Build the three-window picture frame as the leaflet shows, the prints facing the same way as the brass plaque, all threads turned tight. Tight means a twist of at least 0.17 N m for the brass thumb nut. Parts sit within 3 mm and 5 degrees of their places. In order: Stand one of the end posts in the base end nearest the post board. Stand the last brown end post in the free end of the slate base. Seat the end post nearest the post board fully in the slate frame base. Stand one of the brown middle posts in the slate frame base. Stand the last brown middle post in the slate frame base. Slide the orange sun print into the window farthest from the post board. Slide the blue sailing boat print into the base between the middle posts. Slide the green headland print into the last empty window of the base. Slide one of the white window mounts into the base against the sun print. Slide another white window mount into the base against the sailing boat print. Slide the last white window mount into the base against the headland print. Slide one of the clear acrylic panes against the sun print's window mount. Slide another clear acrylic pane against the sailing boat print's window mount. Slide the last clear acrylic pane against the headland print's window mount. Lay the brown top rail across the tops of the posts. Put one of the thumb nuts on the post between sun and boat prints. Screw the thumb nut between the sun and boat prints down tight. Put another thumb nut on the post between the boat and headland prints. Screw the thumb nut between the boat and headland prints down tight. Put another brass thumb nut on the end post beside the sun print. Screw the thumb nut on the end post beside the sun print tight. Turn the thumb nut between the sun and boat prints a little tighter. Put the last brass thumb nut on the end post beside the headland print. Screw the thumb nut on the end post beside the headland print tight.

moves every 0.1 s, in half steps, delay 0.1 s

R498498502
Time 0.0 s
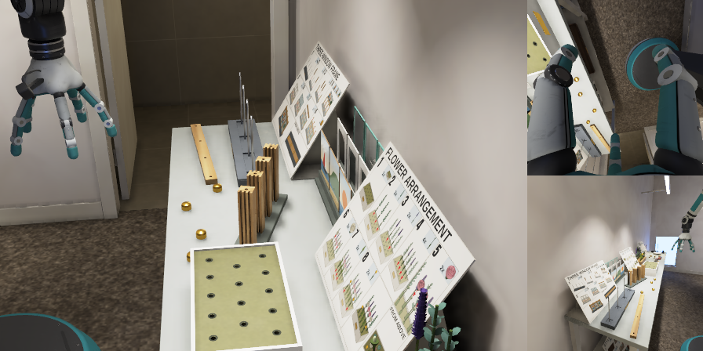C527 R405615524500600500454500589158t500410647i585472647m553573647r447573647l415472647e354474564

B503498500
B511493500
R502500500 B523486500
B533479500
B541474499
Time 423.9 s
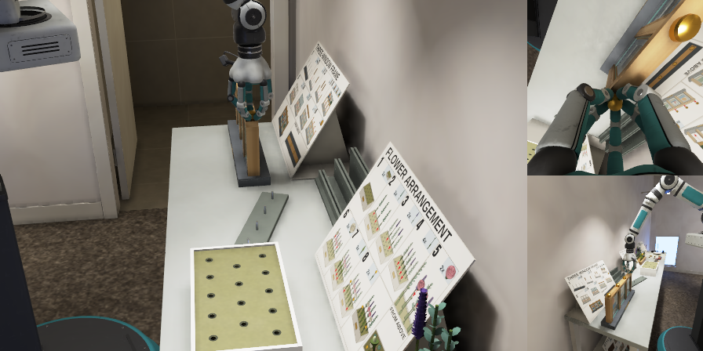C527 R490647630500600500589500455019t500482646i517494647m510514646r490514647l483495646e437499612

R498496500500608500500
R498496500500608498500
R498496500500608498500
R498496500502608500500
R498496500502610500500
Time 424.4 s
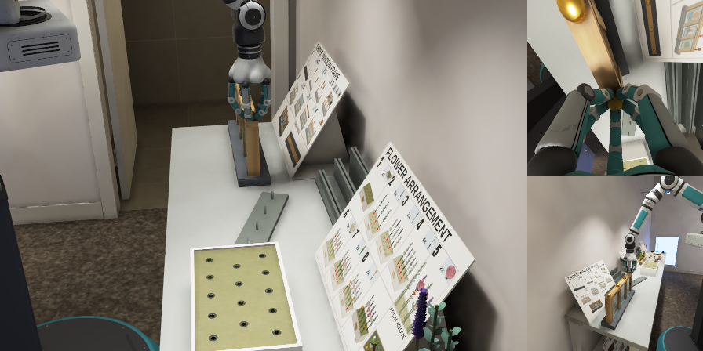C527 R490647630500600500520500402019t500482646i517494647m510514646r490514647l484495646e437499612

R498496500500610500500
R498496500500608500500
R498496500500608500500
R498496500500594500500
R498496500500566500500
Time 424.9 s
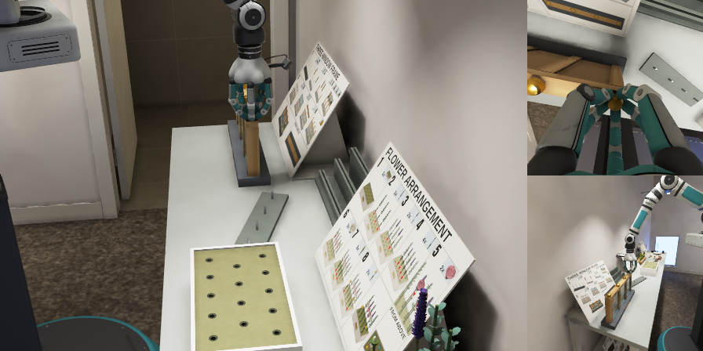C527 R490647631500600500429500430019t500482646i517494647m511514646r490514647l484495646e437499612

R498496498500538500500
hold
hold
hold
hold
Rt500511494i485506492r507485491l514505492
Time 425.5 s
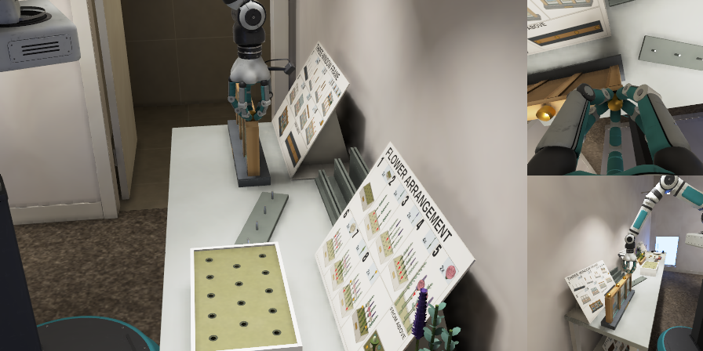C527 R490647631500600500414500448019t500482646i517494647m511514646r490514647l483494646e437499612

R498494498
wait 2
Rt500505497i492503496m496494496r504492495l507502496
R498494498500496500500t500499500i499500500m500499500r501500500l501500500
R498494498500484500500i501500500m500501500r500501500l499500500
R498496498500470498500m501501500r500501500
R498498500500448498500t500500499i501500499r500500499l500500499
R498498500500428500500t500499499m501501499r499501499l500500499
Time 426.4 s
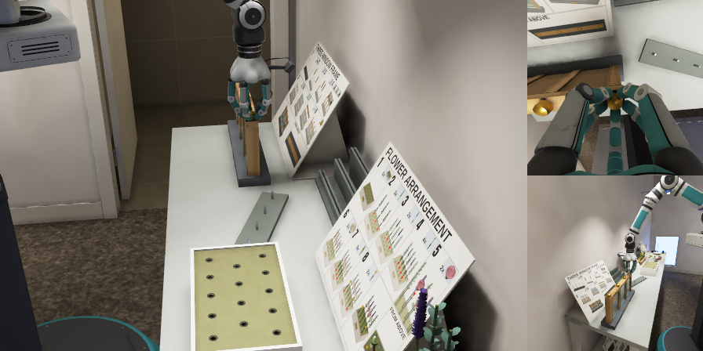C527 R490647630500600500424500435023t500480647i519493647m511516646r489516647l481493647e437499612

R500498498500410500500t500497500i503499500m502502500r498502500l497500500
R500498498500398500500m502502500
R498498498500392500500t500499500m501501500r498502500
R498498498500392500500
R498498498500392500500
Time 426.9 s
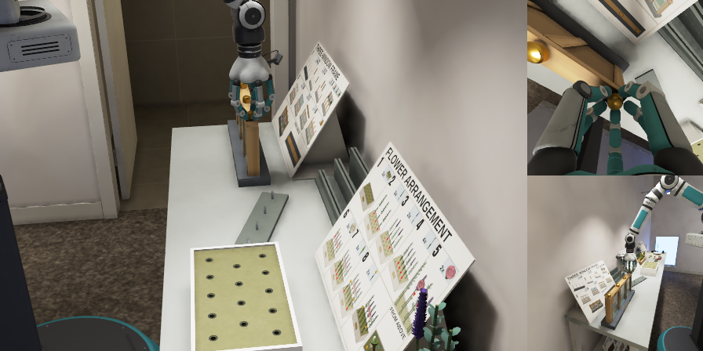C527 R490647630500600500512500401028t500478646i522492647m513518646r487518647l479493647e437499612

R498498498500392500500t500499501m500501501
R498498500500392500500
R498498498500392500500
R498498498500392500500
R498498498500392500500
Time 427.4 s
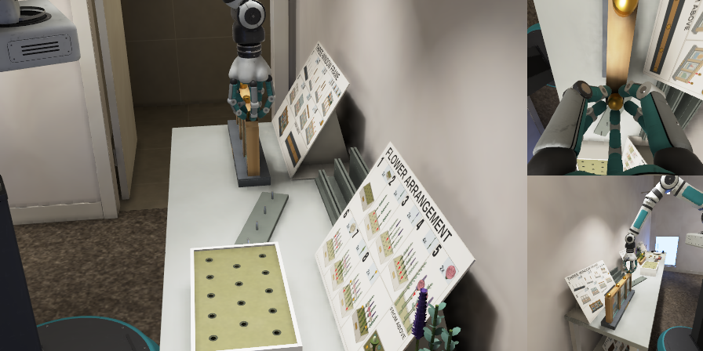C527 R490647630500600500585500448030t500477647i522492647m513519647r487518647l479493647e437499612

R500498500500392500500
R500498498500392500500
R498498498500392500500
R498500498500392500500
R498498500500392500500
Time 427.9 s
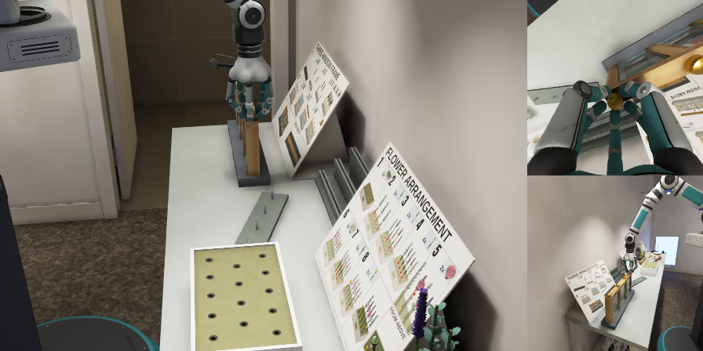C527 R490647630500600500590500544030t500477647i522492647m513519647r487518647l479493647e437499612

R498498498500392500500
R498498498500392500500
R498498498500392500500
R498498500500392500500
R498498498500392500500
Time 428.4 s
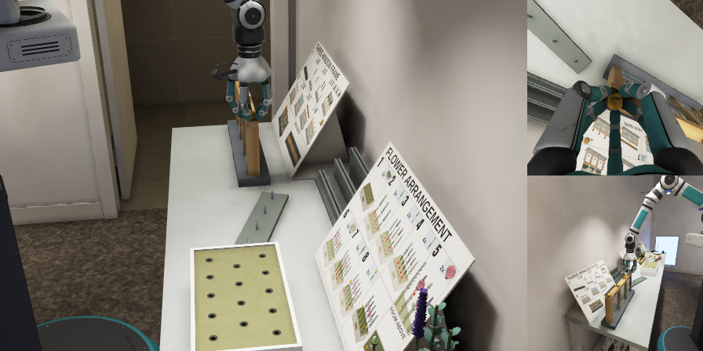C527 R490647630500600500512500599030t500477647i522492647m513519647r487518647l479493647e437499612

R498498498500392500500
R498498498500392500500
R500498500500392498500
R500498498500392498500
R498498498500392500500
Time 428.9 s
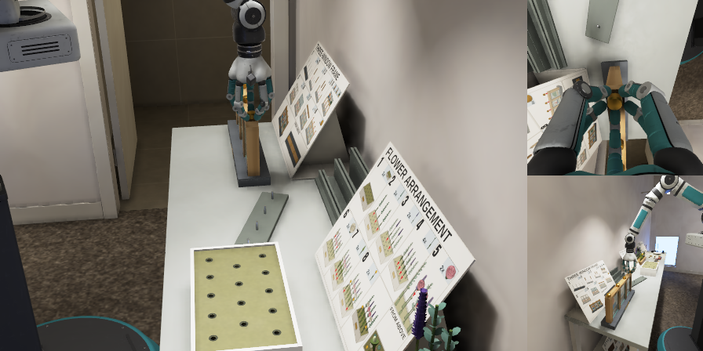C527 R490647631500600500423500564030t500477647i522492647m513519647r487518647l479493647e437499612

R498498498500392500500
R498500498500412500500
R498500498500440500500
R498498500500468500500
hold
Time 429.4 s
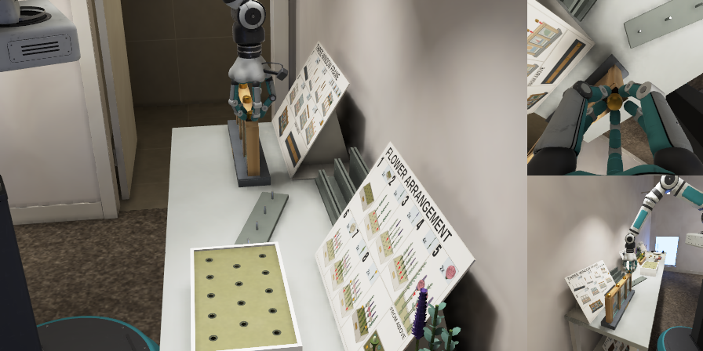C527 R490647630500600500400500492030t500477647i522492647m513519647r487518647l479493647e437499612

R498498498
hold
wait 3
R498500500
hold
hold
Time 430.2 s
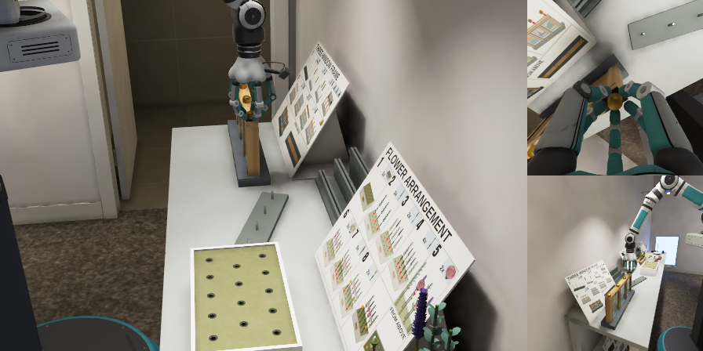C527 R490647631500600500400500490030t500477647i522492647m513519647r487518647l479493647e437499612

Rt500501500i499501500m500499500l501500500
R500498498500502500500t500505500i495502500m498496500r502497500l504501500
R500498498500506500500t500506500i494502500m497495500r503496500l505501500
R498498498500516500500t500506500i494502500m496495500r503496500l506502500
R498500498500530500500t500506500i498501499m499499500r503495500l506502500
R498500498500552500500t500504498i495502497m497496498r502497498l504501498
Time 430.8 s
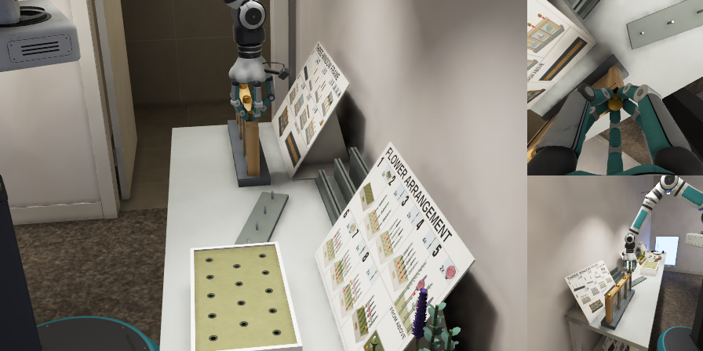C527 R490647631500600500400500503021t500482648i518494648m512516648r489516648l483495648e437499612

R496500497500572500500t500507495i489504494m493491494r506492494l509503494
R496500497502590500500t500511493i484506491m489486491r509487491l514504491
R496498497502602500500i484506491m490487491l515504491
R498498498500606500500t500512494i484507491m490487491r509487492l515505491
R498498500500608500500
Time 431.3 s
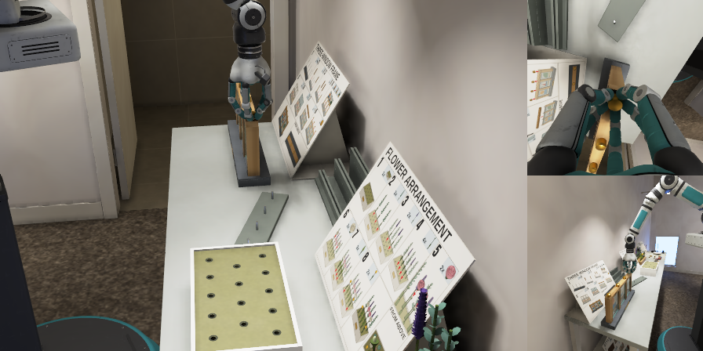C527 R490647630500600500427500569019t500483647i517494647m510514647r489515646l483494647e437499612

R498496500500608500500t500511494
R498498500500608500500
R498498500500608500500
R498496500500608500500
R498496500500608500500
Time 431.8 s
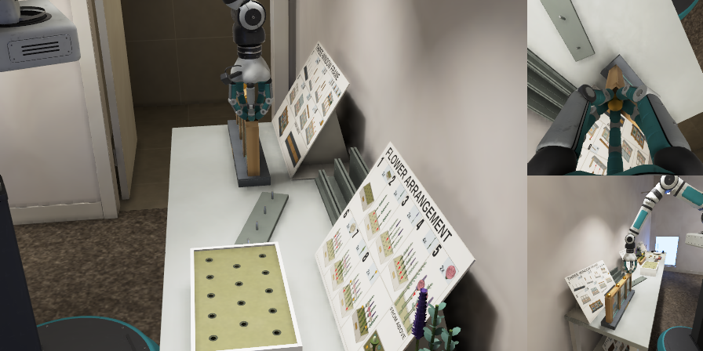C527 R490647630500600500518500598019t500483647i517494647m510514647r490515647l484494647e437499612

R498498500500608500500
R498496498502610500500
R498496498502610500500
R500496500500608500500
R500496500500608500500
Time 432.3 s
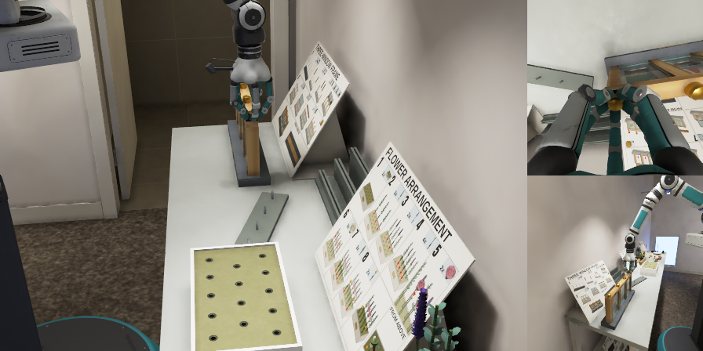C527 R490647630500600500596500528019t500483647i517494647m510514647r490515647l484495647e437499612

R500496498500608500500
R500496498500608500500
R498496498500608500500
R498496498500608500500
R498496498500608500500i485507491m492486491r508486491
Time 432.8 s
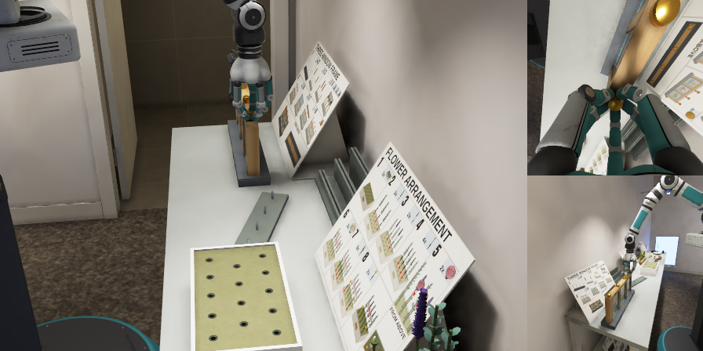C527 R490647631500600500582500442019t500483647i517494647m510514647r490515647l484495647e437499612

R498496498500608500500
R498496498500608500500
R498496498500608500500
R498496498500608500500
R498496498500608500500
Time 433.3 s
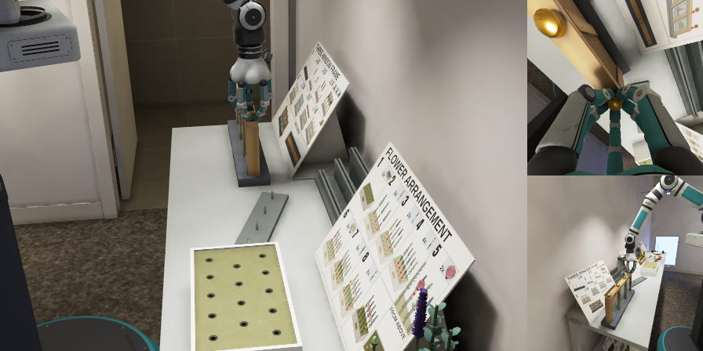C527 R490647631500600500486500401019t500483647i517494647m511514647r489514646l484494647e437499612

R498496498500610500500
R498496498500608500500
R498496498500588500500
R498496498500558500500
R498496498500532500500
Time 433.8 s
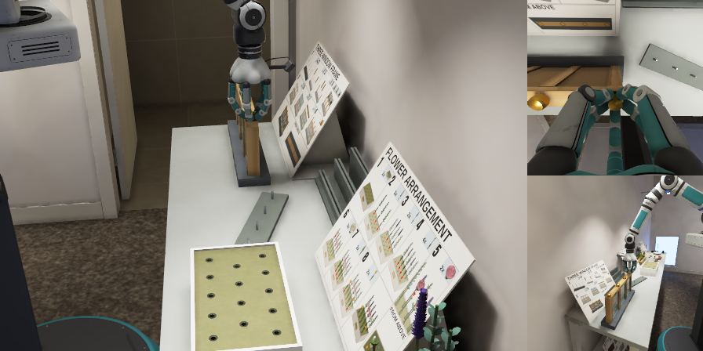C527 R490648631500600500419500441019t500483647i517494647m511514647r489514646l484494647e437499612

Rt500508496i490506494m494490494r505490494l511505494
hold
hold
R498496498500498500500t500506497i492504496m496493496r504493496l508503496
R498496498500494500500t500502499i498501499m499498499r501498499l502501499
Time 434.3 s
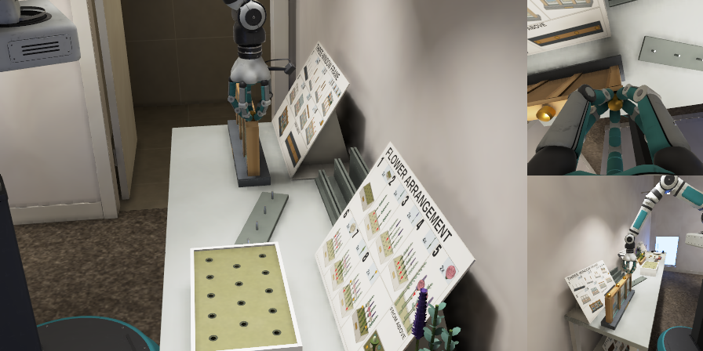C527 R490647631500600500415500447020t500483647i517494647m511515647r489515647l483494647e437499612

R498496498500482500500t500499500i501500500m501500500r500501500l499500500
R498496498500470500500
R498498498500448500500t500499500i501500500m501500500r500501500
R498498498500428500500m501501499l500500499
R498498498500410500500t500497499i503499499m502503499r498503499l497499499
